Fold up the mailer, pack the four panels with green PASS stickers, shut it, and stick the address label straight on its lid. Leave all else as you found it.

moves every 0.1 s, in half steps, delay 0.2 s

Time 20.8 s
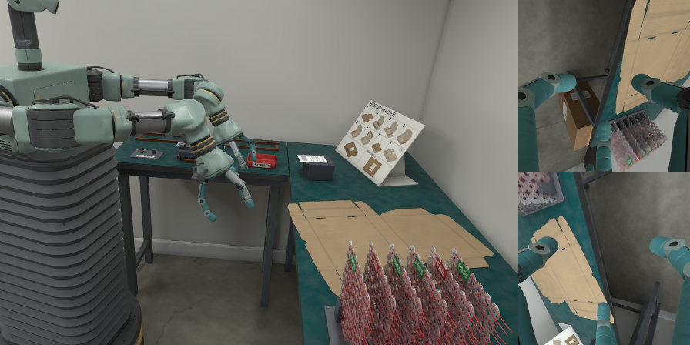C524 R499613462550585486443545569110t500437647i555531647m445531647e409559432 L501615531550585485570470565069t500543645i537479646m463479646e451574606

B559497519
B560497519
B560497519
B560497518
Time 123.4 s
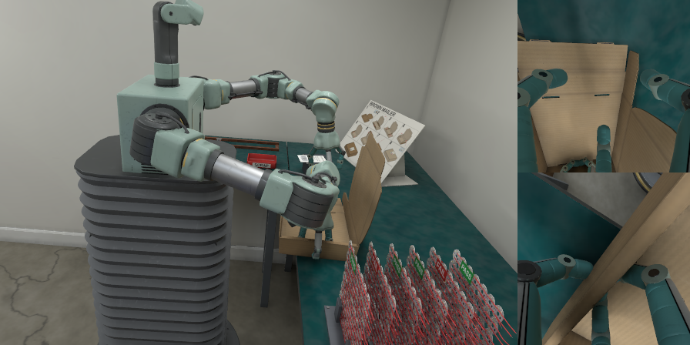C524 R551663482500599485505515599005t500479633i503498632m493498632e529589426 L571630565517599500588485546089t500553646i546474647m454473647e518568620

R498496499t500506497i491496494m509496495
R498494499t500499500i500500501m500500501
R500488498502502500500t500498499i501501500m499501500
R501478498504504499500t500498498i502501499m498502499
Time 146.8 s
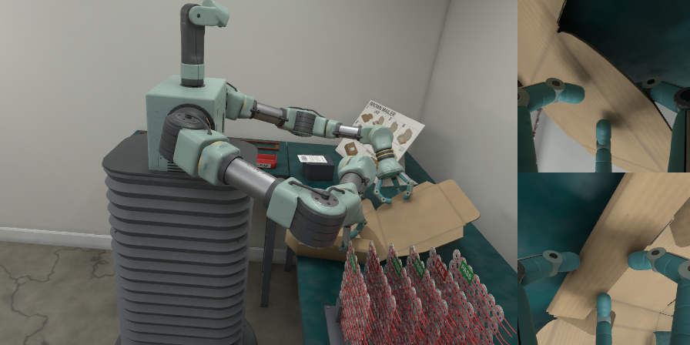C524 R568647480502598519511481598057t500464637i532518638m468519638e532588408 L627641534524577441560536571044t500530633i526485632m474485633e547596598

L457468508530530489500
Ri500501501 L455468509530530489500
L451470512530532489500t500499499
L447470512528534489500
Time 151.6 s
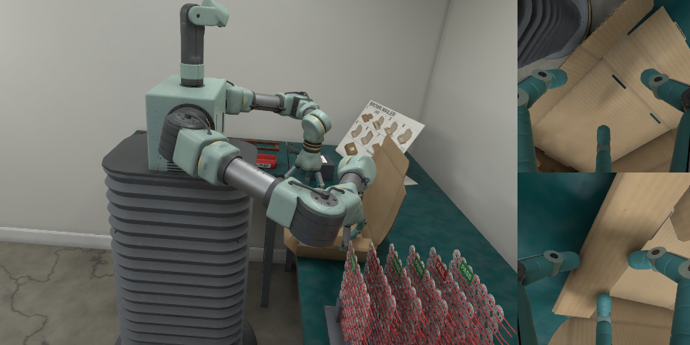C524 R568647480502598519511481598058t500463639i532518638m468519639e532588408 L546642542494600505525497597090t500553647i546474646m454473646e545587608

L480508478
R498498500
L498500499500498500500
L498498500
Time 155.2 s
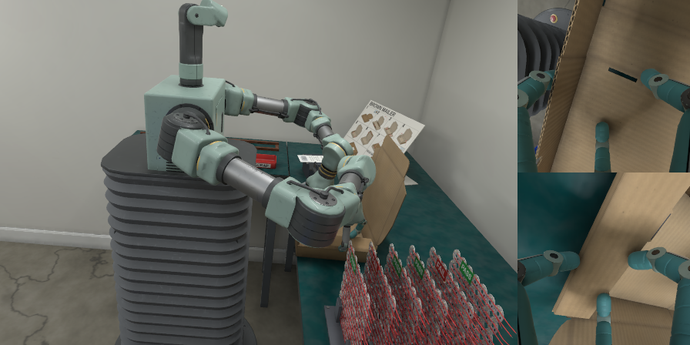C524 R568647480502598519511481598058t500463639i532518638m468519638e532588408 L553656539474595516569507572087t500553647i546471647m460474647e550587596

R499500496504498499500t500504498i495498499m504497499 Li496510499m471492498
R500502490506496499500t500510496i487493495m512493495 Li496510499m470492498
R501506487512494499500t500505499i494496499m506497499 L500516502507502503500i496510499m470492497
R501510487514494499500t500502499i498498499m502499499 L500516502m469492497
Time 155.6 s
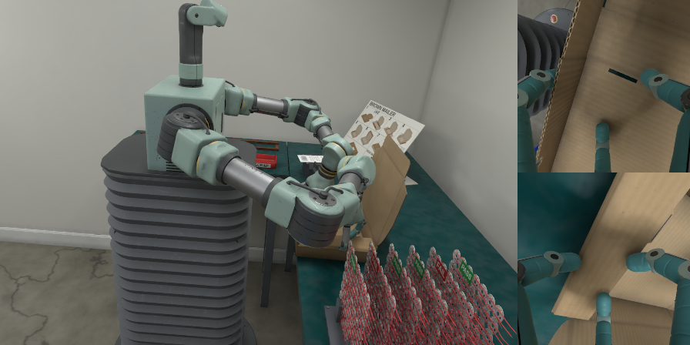C524 R568647479502598520510480597048t500467637i527516636m473516636e531588407 L553656539473595516569507572087t500553647i546473646m459474647e550587596

R505514495518496498500t500503497i498498496m503498496 Lm469492497
R504518499518498498500t500505495i497498495m503498495 Li496510500m469492497
R508516506510500500500 Lm470492497
R507512513500500500500i499499499m501499499
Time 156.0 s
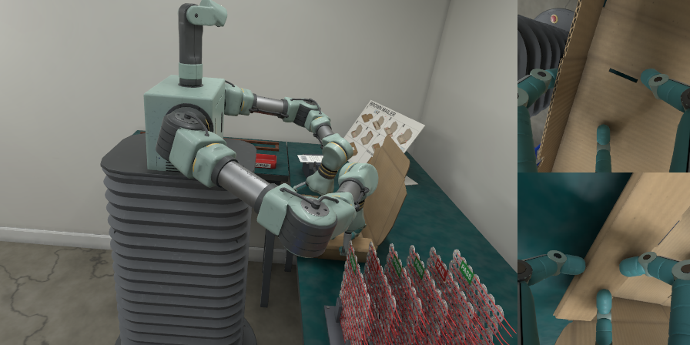C524 R568649478503595530507470595036t500472632i521513632m479513632e527592403 L553656539473595516569507572090t500553647i546474646m454474646e550587596

R508512517492500500500t500503501i498498500m502498500
R510512518490500500500t500502502i499499501m501499501 Li496508499m474492497
R510514518488500501500m500499501 Lm476492497
R512516518488500501500t500498504i501500502m499500502 Li495507499m478493498
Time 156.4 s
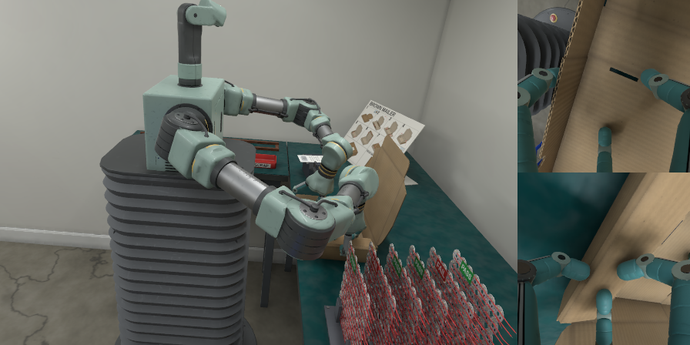C524 R569650480502596528507472596030t500477628i519512630m481512630e529592405 L553655539474595515569507572093t500553647i546475647m449473646e550587596

R510516516488500501500t500490506i508504504m491504504 Lm481493499
R507516513490500500500t500488507 Lm483494499
Rm492504503 Li495507499m487495500
Ri504502501 Li495506499m491497500
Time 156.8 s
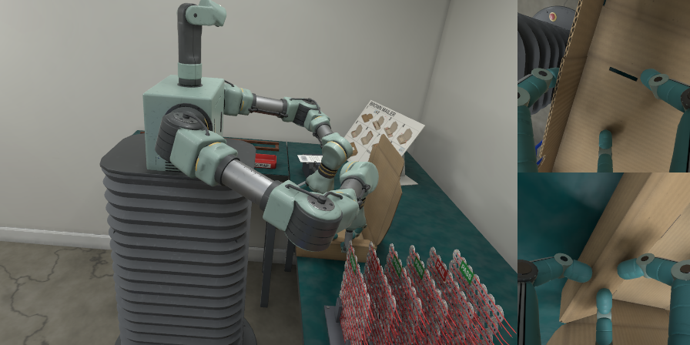C524 R570650482502598521508479597038t500476628i524515633m476514633e533590410 L553655539475596514569508572097t500553647i547475647m443470646e550587597

Lm495498501
Lm498499502
Li494506499m500500502
Lm502501502
Lm504502503
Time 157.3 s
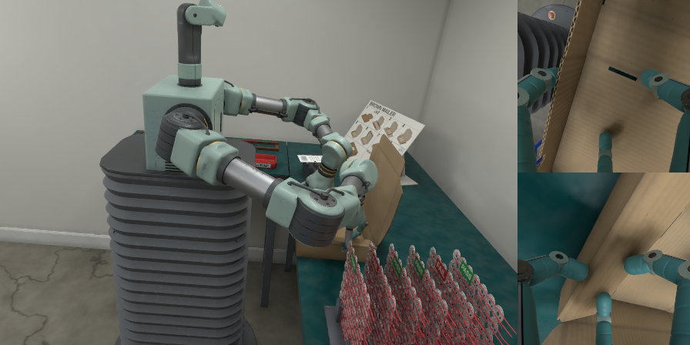C524 R571650482502598519508480598044t500474627i527516634m473516634e533590411 L554655539475596514569508572099t500553647i548474647m443469646e550587597

Li493506499m506503503
Lm508504503
Li492506499m510505503
Lm512505503
Li491506499m514506503
Li490506499m516507503
Lm518508502
R502516501500498500500 Li489505499m519508502
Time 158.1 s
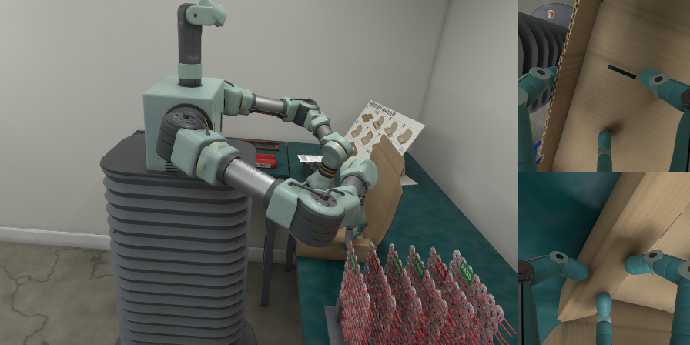C524 R571650482502598520508480598044t500474627i528517634m473516634e533590411 L554655538475596513569508572098t500553647i548474646m444470646e550587597

Lm521509502
Li488505499m522510501
R503516503 Li488504499m519510501
hold
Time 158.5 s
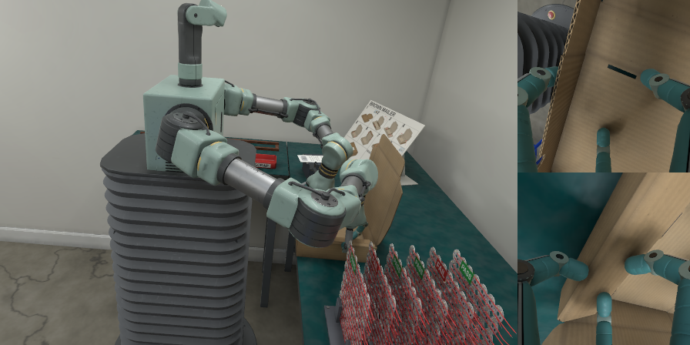C524 R571650482502598519507481598044t500474627i528517634m473516634e534590411 L554656538475596514569508572091t500553647i547475646m455471647e550587596

R503516503504500501500
R502514501508500500500 Li490504500m502505501
R504512501512500499500 Lm497503501
R504510499518498498500 Lm493501502
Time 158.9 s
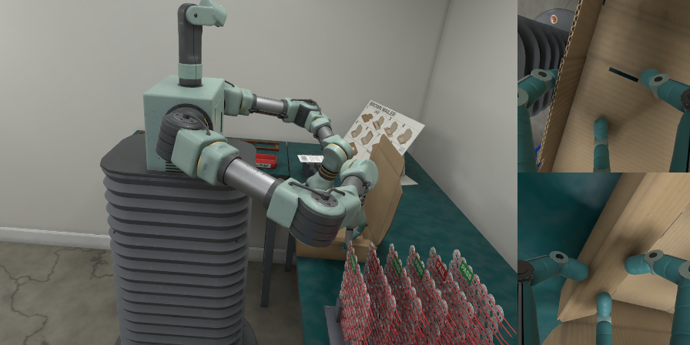C524 R571650482502598521508479598044t500474627i528517634m473516634e533590410 L553657539473595517569507572079t500553647i545474646m468477646e550588595

R504510499520498499500 Li492503501m490500502
R502508500522498499500m499500501 Lm487500502
R500498500522500499500t500500501i497498500m502498500 Lm485499502
R498492499522500499500t500508498i494496498m506496498 Li492505500m482498502
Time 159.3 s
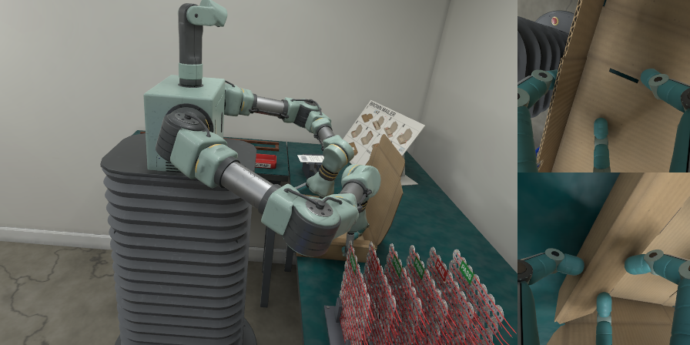C524 R572651482502595531507469595049t500467634i528517634m473516634e529594407 L553657539472595517569507572081t500553647i545473647m468477646e550587595

R498492499520502499500 Lm480497502
R500494498518500498500 Lm477497501
R500494500512500499500 Lm475496501
R500496502508500498500 Li493506499m472495500
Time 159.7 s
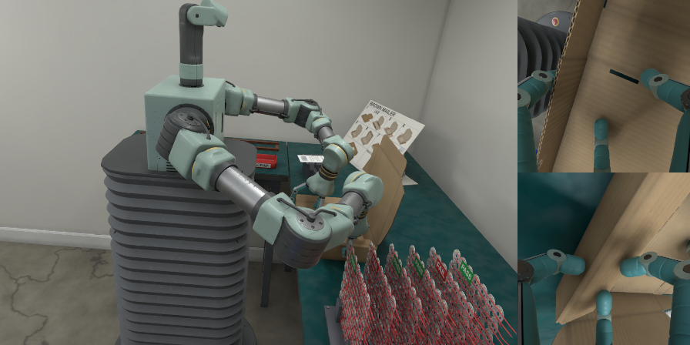C524 R571650481503591542507458590038t500471634i523513632m478513632e525597403 L553656539472594518569507572081t500553647i545473647m467477646e550587595

R501496504 Lm470494500
Li495506499m468493499
Lm467493499
Lm465492498
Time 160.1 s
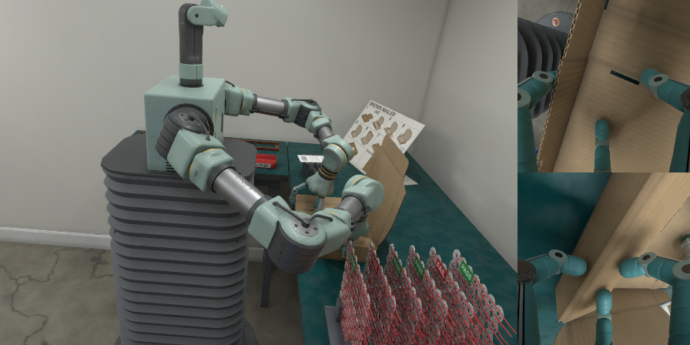C524 R571650481504589545507454589037t500471634i522513632m479513632e523598401 L553656539472594518569507572081t500553647i543473647m465477646e550587595

R500500502494500501500 Li497506500m463491498
R500502502486500501500t500502498m499500500 Lm461490497
R499506502476500502500t500501499i502500501m498501501 Li497507500m462490496
R499512502466500502500i502501501m497501501 Li497507499m463490496
R499518502462500503500 Li497507499m464491496
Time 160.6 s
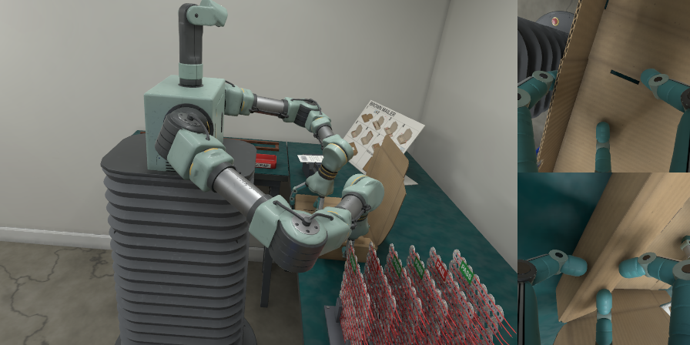C524 R571650481503591542507458591037t500472633i522513632m478513632e526596403 L553656539473595517569507572086t500553647i544473647m458475645e550587596

R501522504460500503500t500499500i503501501m497501501
R503522503462500503500 Li498507499m469492496
R502522501464500502500 Lm471493496
R502520500469500501500 Lm474493497
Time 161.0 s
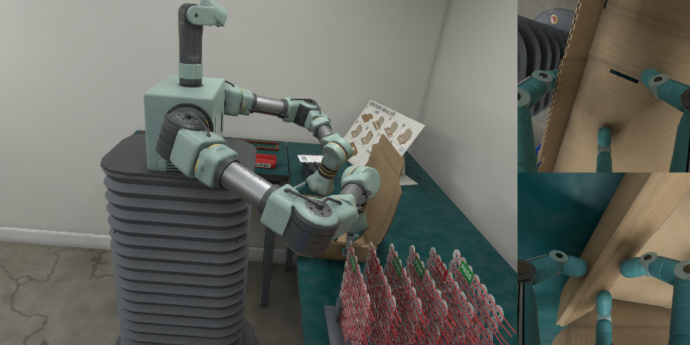C524 R571653481502598521507479598040t500472633i524514632m476514632e533591411 L553656539474595515569508572092t500553647i545473647m450473645e550587596

R500518498476500502500 Lm476494498
R500512498482500502500 Li497507499m479495498
Rt500501500 Lm482495499
Lm485496500
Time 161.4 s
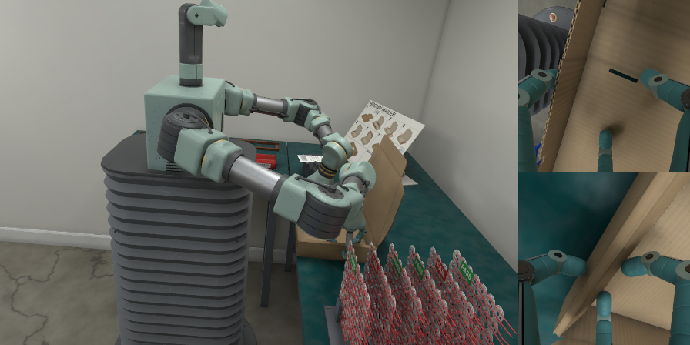C524 R571656481501600503507497600041t500471633i525515633m475515633e538589418 L554655539474596514569508572096t500553647i546473647m445472645e550587597

Ri501499501 Lm488497501
Lm493499501
Rm500499500 Lm496501501
Lm499501502
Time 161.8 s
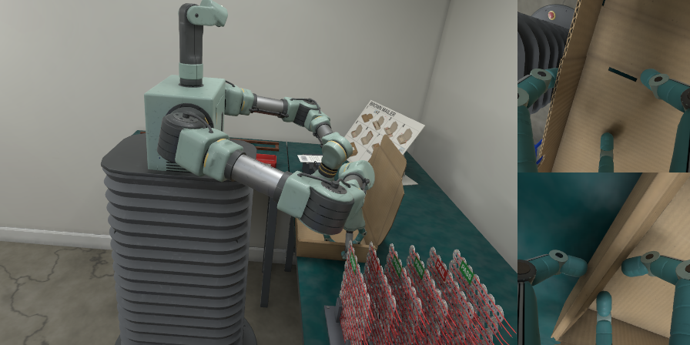C524 R571657480500600500507500600041t500472633i525515633m475515633e539588419 L554655539475596513569508572100t500553647i547474647m439471646e549587597

Ri500498500m500498500 Li495506499m501502502
Lm504503503
Li494506499m506503503
Lm509504503
Rm501498500 Li493506499m511504503
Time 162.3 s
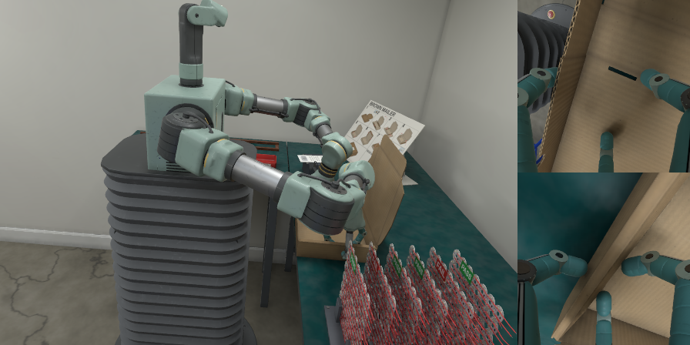C524 R571657480500600500507500600041t500472633i525514633m475514633e539588419 L554655539475596513569508572099t500553647i548474647m441471646e549587597

Lm513505503
Lm515505503
Li492505499m517506502
Ri499498499 Li491505499m520506502
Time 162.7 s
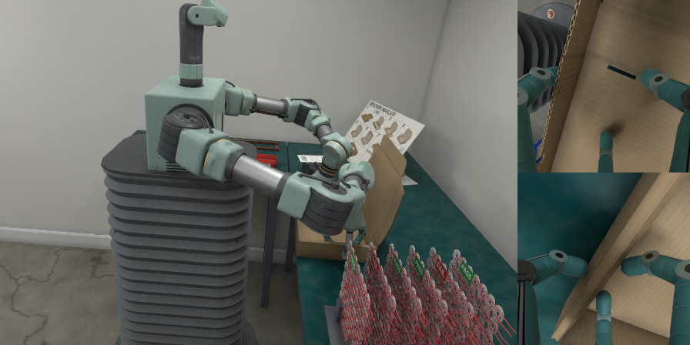C524 R571657480500600500507500600040t500472633i525514633m476514633e539588419 L554655538475596513569508572098t500553647i548475646m442471646e549587597

Lm521507502
Rm500498499 Li490504499m523507502
Ri498498499 Li489504499m521508501
Lm517508501
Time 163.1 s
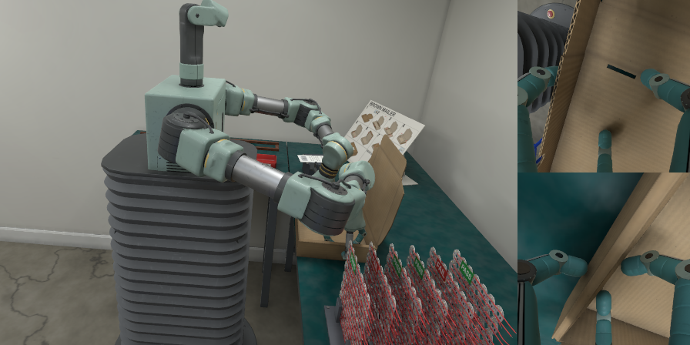C524 R571657480500600500507500600040t500472633i525514633m476514633e539588419 L554656538475596514569508572094t500553647i548475646m449471646e550587597

Li490503500
Ri499499500 Lm505505501
Lm500503502
Lm496501502
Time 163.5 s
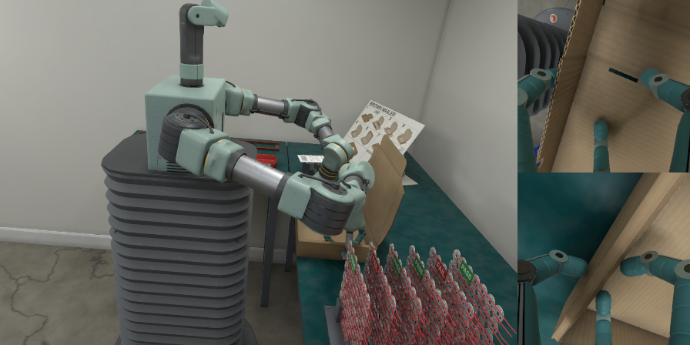C524 R571657480500600500507500600040t500472633i524514632m475514633e539588419 L554657539473595516569507572082t500553647i546474646m467476646e550587596

Lm492499502
R502500500498500499500t500505500i495497500m505497500 Li491504501m489499502
R508508498492500500500m505498500 Li492504501m486498502
R516514496486500501500 Lm484497502
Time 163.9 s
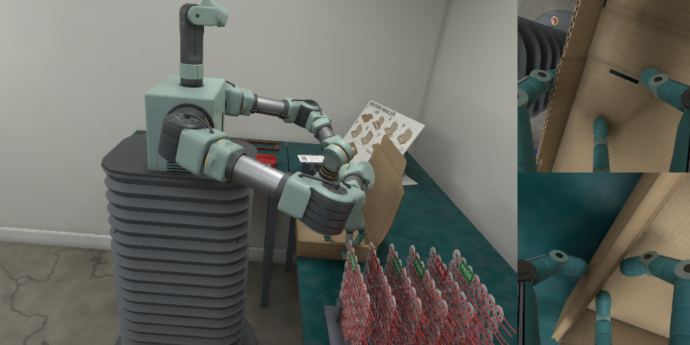C524 R572657480500600500507500600038t500473633i524513633m476513633e539588419 L553657539473595517569507572081t500553647i545473646m468476646e550587595

R519516493484500502500t500498500i495497500m505497500 Lm482497502
R519514493485500499500i495497500m504497500 Li493505500m479496502
R515512494488500501500m504497500 Lm477495501
R510510498492500500500i495496499m504497500 Li494506500m475495501
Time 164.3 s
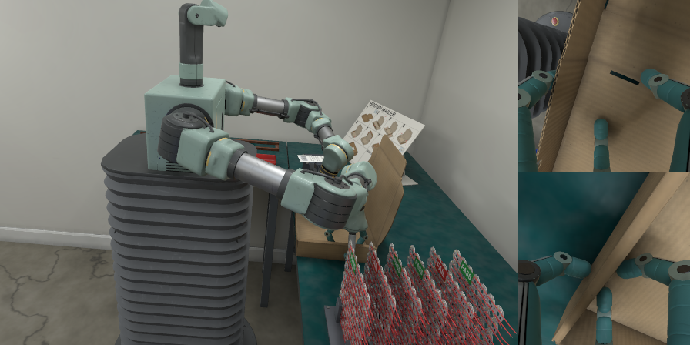C524 R574659479499600491507509599029t500475633i518511633m483511632e541588424 L553657539472595517569507572081t500553647i544472647m467476646e550587595

R506506499i495496499m503497500 Lm472494500
R501504498i495496499m503497500 Lm470494500
Ri495496499m503497500 Li496506499m468493499
R499502496i495496499m504497500 Lm466493498
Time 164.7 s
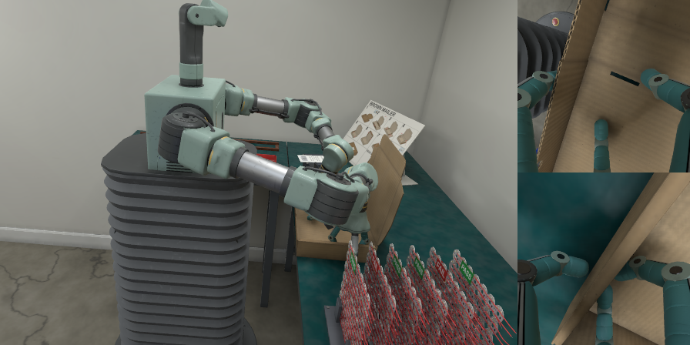C524 R576661479499599488507512599023t500474633i514509633m487509632e542588426 L553656540472594517569507572082t500553647i543473647m465476646e550587595

R499502496m504497500 L500508500i497506499m464492498
R499504496i495496500m504496500 L498502500504498499500i498506499m463491497
R499504494i495496499m504496499 L494488499503494497500m463491497
R499504494502500500500i495496499m504496499 L491472498503492495500i499506500
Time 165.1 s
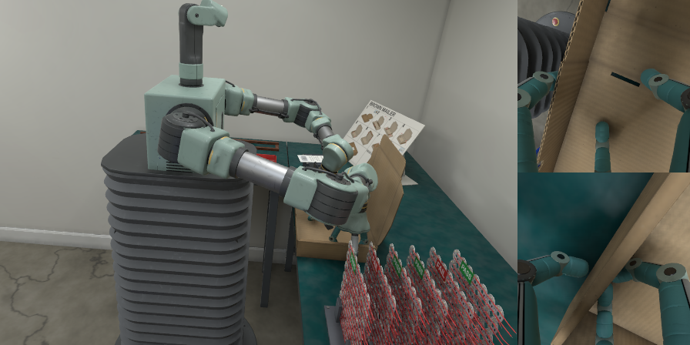C524 R576661479499599488507512599018t500474633i510507633m490507633e542588426 L553656540473595517569507572086t500553647i543474647m458475646e550587596

Ri495496499m504496500 L490450492498494492500i500503500m472493496
Rt500509497i493495494m506495495 L492430483491498490500i501501500m496499499
R493498497502500500500t500518491i483490484m516490485 L495422470482502484500i502497500m520504503
Rt500524485i476487472m523486473 L499432461477506481500i503495501m526506504
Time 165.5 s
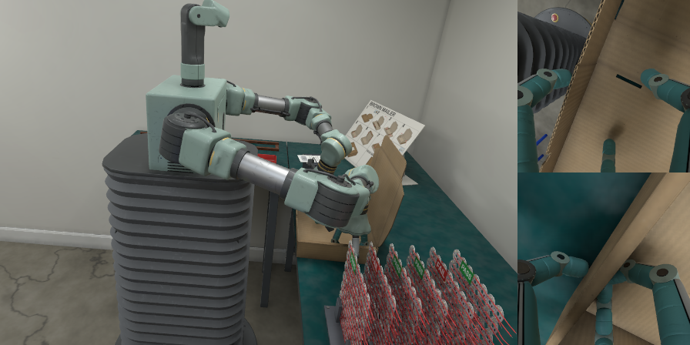C524 R576662478499599488507512599011t500475633i506503633m493504633e542588425 L552649538476596514567506574105t500553647i543479646m426468643e550584598

R496496501502500500500t500522486i476487473m523486474 L501456459476510479500i503496500m521505502
Rt500519488i476487473m524486474 L502474467481510482500i502497500
Rt500519488 L502490481
L500494492
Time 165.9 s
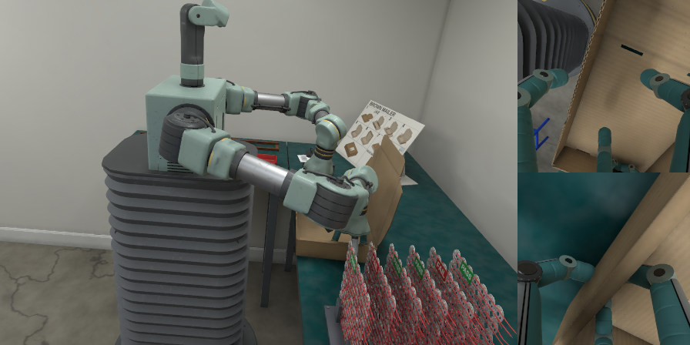C524 R576662478500599489507510599004t500482631i505502631m494503631e541588425 L553640531488599502571507570091t500553647i546474647m452473647e550581600

Rm524486473 Lm501500500
hold
hold
hold
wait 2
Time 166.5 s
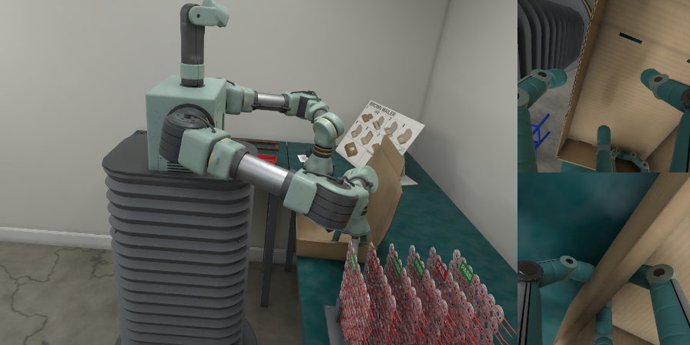C524 R576662478500599490507510599004t500482631i505502632m495503631e541588425 L553640530490599500572507569090t500553647i546473647m454473647e550581600

L497500503
hold
Rt500518488m524486472
L498498500
hold
Lt500499500i498501500m502501500
Rt500514492i479489479m521487478 L496498493500502498500t500495500i496503500m505502500
Rt500512494i482491483m519489481 L492498483497504497500
Rt500510496i484492486m516491487 L487498472497508495500t500495500i496503500m504503500
Rt500509496i486493488m514492489 L485498462496510493500t500495500i495502500m504503500
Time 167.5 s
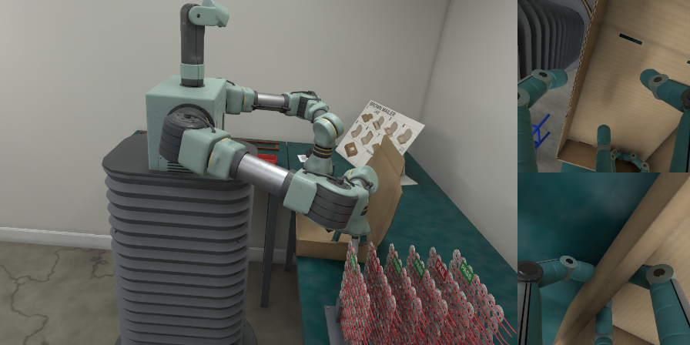C524 R576662478500599490507510599004t500482631i505502632m495503631e541588425 L553640530490600500572507569085t500550647i544475647m456475647e550581599

Rt500508496i487493489m513492489 L484498457496512491500t500495499i495502499m504503499
Ri487494489m512493490 L485498454494512491500t500495497i496502497m504502498
Rt500507496i488494489 L485498454494512491500t500495496i496502496m504502497
Rt500507497i488494490m511493491 L485498456496512491500t500495494i495503494m505503494
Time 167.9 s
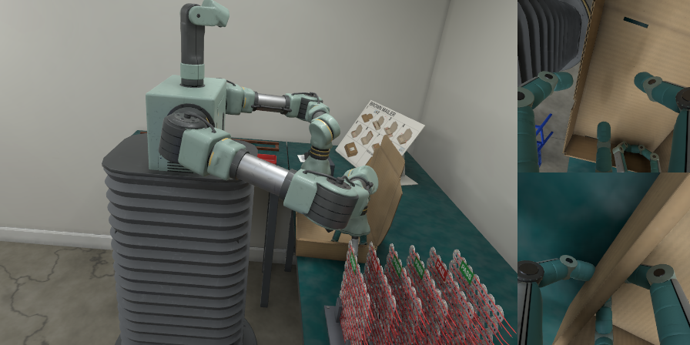C524 R576662478500599490507510599004t500482632i505502632m495503632e542588425 L551640524494600498577505564073t500544646i538478646m461478646e551582594

L485498454496510491500t500495494i495503494m505503494
Ri489494491 L487500456496510493500t500495494i496503494m504502494
Rt500506497 L489500453496510493500t500496495i496502494m504502494
L489500453498512492500t500498497i496502494m504502494
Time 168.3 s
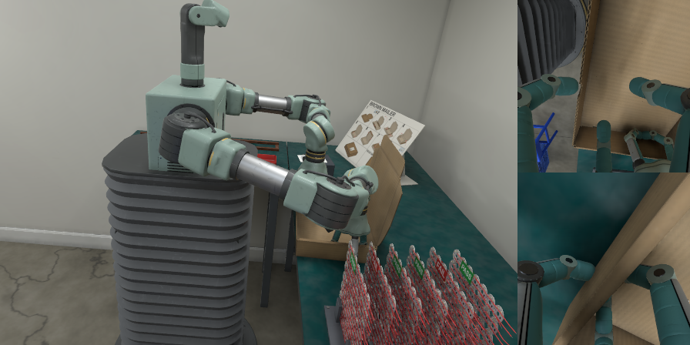C524 R576662478500599489507511599004t500481632i505502632m495503632e542588425 L549640516500600496581503559058t500537639i532481639m468481640e553582587

Ri489495491 L489498453498510492500i496502496m504502495
Rm510494492 L489498455501510494500t500499498i496502498m504502497
L489500455501510494500t500497497i496502499m504502499
L491500455501512494500t500496498i496503500m504503500
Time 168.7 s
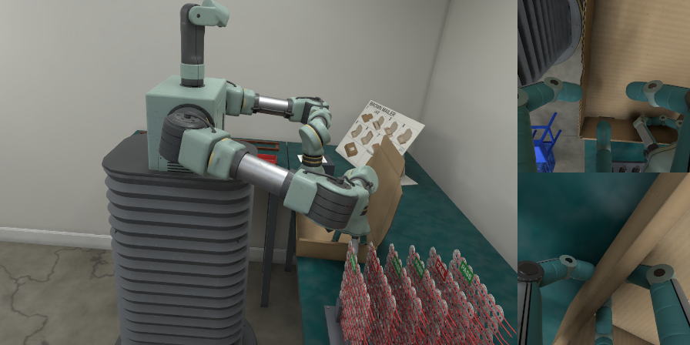C524 R576662478500599489507511599004t500481632i505502632m495503632e542588425 L547640507503600494585500553049t500535635i527484633m473484633e554582579

L493500454498512492500t500496499i496503500m504502500
L495500454499512494500t500496499i496502500m504502500
L495502454501510494500t500497500i496502500m504502500
L497502453501508494500t500497500i496502500m504502500
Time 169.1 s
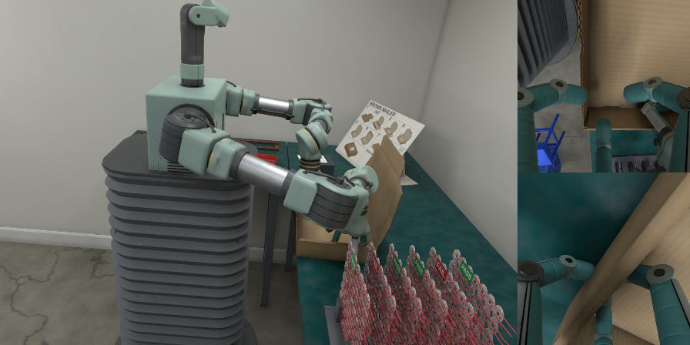C524 R576662478500599489507511599004t500481632i505502633m494503632e542588425 L546641499507600494588497547039t500530633i522487632m477487632e555581570

L497504453501506496500t500495500i496502500m504503500
L497504453499506496500t500495500i496503500m504503500
L496506458t500495500i496503500m504503500
L498506466t500496500i496503500m504502500
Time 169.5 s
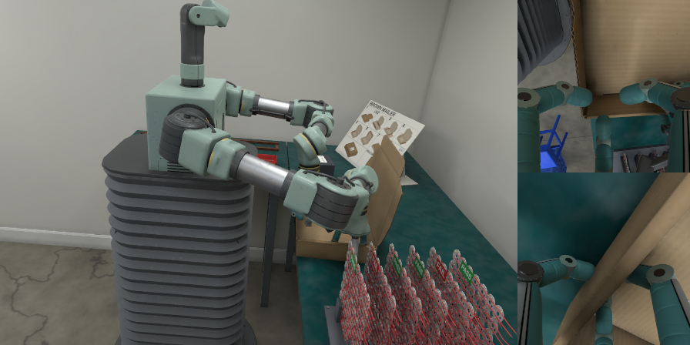C524 R576662478500599489507511599004t500481632i505502633m494503632e542588425 L546642491510599494590494543029t500525633i518489632m482489632e554581561

L500506473t500496500i496502500m504502500
L500508475t500496500i496502500m504502500
L501510477t500496500i496502500m504502500
L501512477t500495500i496502500m504502500
